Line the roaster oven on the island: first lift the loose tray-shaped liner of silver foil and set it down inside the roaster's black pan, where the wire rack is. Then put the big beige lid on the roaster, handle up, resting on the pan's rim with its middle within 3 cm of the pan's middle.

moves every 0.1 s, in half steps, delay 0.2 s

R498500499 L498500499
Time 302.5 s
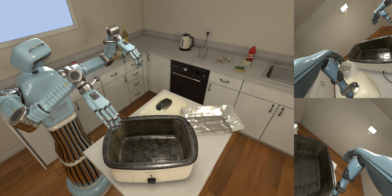C537 R446634392500600500575500434108t516523626i525655627m507655627r489656622l472656603e358619380 L466617507500600500425500566108t516477626i525345627m506345627r489344622l472344603e409632563

hold
Re500498500 Le510508491
Le518512483
R496498499 L503500499t500495500i500506500m500506500r500506500l500503503e516512484
R478500490500494500500 L520502492498496499500t500491502i500512500m500512500r500512500l500509503e506500494
R455498483500488500500 L539504484494490498500t500490501i500512500m500512500r500512500e500494500
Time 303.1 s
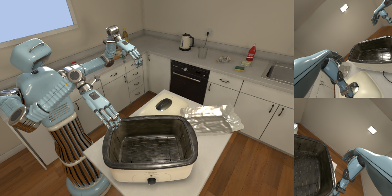C537 R446635392500600500575500434108t516523626i525655627m507655627r489656622l472656603e358619380 L465617507500600500425500566108t516477626i525345627m506345627r489344622l472344603e411634561

R431502473500482500500 L559510475492486499500t500490500i500512500m500512500r500512500l500512500
R417500464500476500500 L575512470488482498500t500489501i500500501m500499500r500506500l500505499
R408500461501474503500 L587516468486478497500t500497500i500501500m500500501r500504500l500504499e515492486
R400500460501472503500 L592516464487478496500t500501498i500504500m500505500r500503500l500502499e516486482
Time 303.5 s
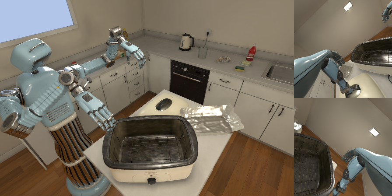C537 R435634387501600499582499443108t516523626i525655627m507655627r489656622l472656603e345624367 L476619503500600495420503560087t516465628i525361627m506360627r489360622l472358607e413632559

R396500459501472503500 L597516463485478495500t500494498i500504499m500505499r500503500e517480480
R396500459501472503500 L597516463485476495500i500504500m500504500e521476475
R400500460501472503500 L597516463485476495500t500497500i500505500m500503500
R403500461501472503500 L598516465485476495500t500492501i500510500m500507500
